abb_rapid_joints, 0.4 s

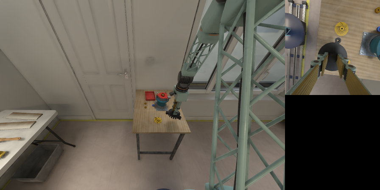R joints 8 34 121 1 25 -98, 662 -82 184, 0 1 -100, 100 0 0, 32. Torso joints 147. Base. Camera 66 210 830, 79 0 -61, 0 -100 0
MoveAbsJ [7.6,33.9,121.1,0.8,25.2,-98.3], vmax, fine, tool0;
g_MoveTo 32.1;
Set_torso [147.3];
Set_base [0.0,0.0,0.0];

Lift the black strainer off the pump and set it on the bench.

MoveAbsJ [7.5,42.7,122.7,0.2,14.8,-97.7], vmax, fine, tool0;
g_MoveTo 24.0;
Set_base [0.0,-0.2,0.0];
